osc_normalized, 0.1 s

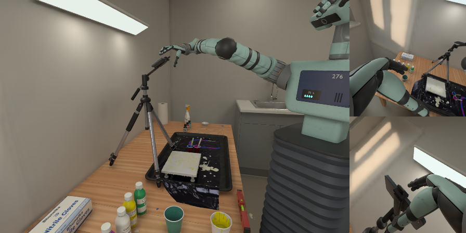R 444 -594 671, 63 -4 -77, 76 -13 63, 81, tips 13 -10 103, 18 89 104, 3 90 105. L 317 62 783, -29 -71 -64, -95 14 27, 81, tips 13 10 103, 18 -89 104, 3 -89 105. Camera 947 302 637, -50 -82 -27, -86 52 -1

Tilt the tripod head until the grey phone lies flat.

[0.000, 0.000, -0.047, 0.000, 0.000, 0.000, -1.00, 0.000, 0.000, 0.000, 0.000, 0.000, 0.000, 0.000, 0.000, 0.000, 0.000, 0.000, 0.000, 0.000, 0.000, 0.000, -1.00, 0.000, 0.000, 0.000, 0.000, 0.000, 0.000, 0.000, 0.000, 0.000]
